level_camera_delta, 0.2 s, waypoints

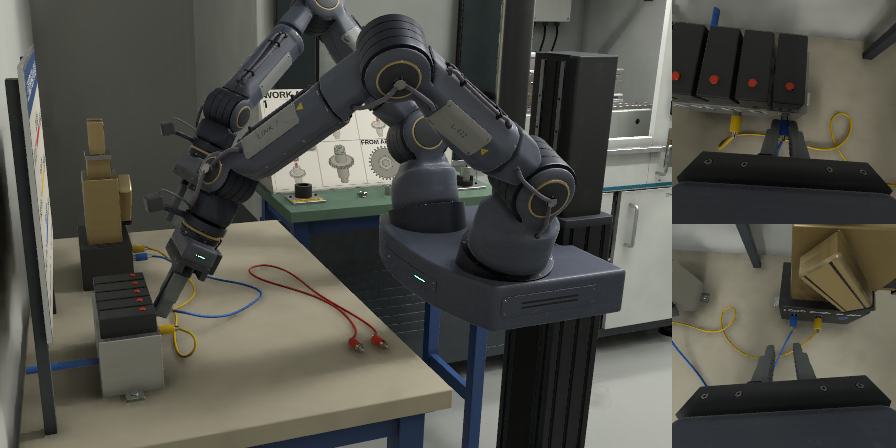R -294 376 1307, -42 87 -25, -51 0 86, 25. L -262 440 1040, -46 87 -17, -35 0 94, 12. Base. Camera 1344, 0 28 96, 100 -1 0

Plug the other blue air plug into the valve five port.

R585494500500447500500 L499498502500500502488 B499500500
